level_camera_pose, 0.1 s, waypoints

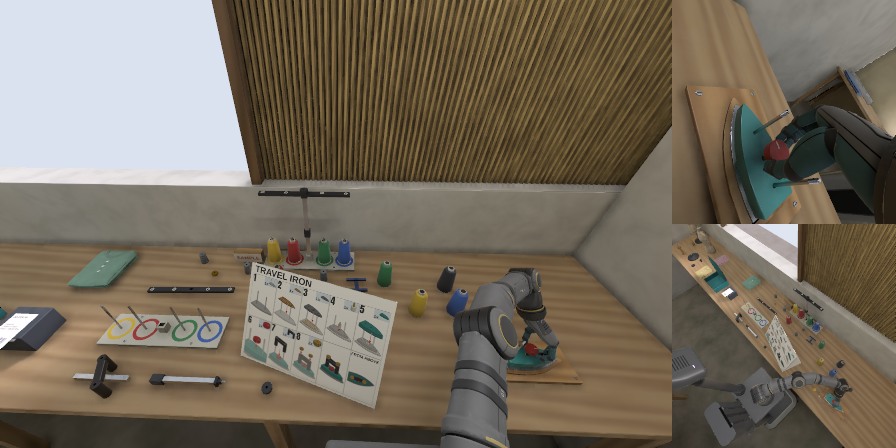R 563 715 373, -2 100 0, 48 1 -88, 26, tips 13 20 105, 17 58 105, 4 58 105. Base. Camera 1574, 0 59 81, 100 0 0
R641679343498600500548501412026t500500500i500500500m500500500 B500500500

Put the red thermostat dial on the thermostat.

R641682343497600499547500412010t501511498i500493498m500496499
